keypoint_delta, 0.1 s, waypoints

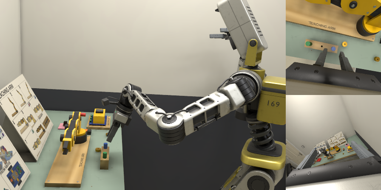R 390 56 1668, -97 7 -24, -21 31 93, 110. L -100 489 1219, -38 92 -3, -8 0 100, 40. Base. Camera 582, 2 24 97, 100 -7 0

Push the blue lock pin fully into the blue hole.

R501500500 L501500501498500499498499499 B500500500
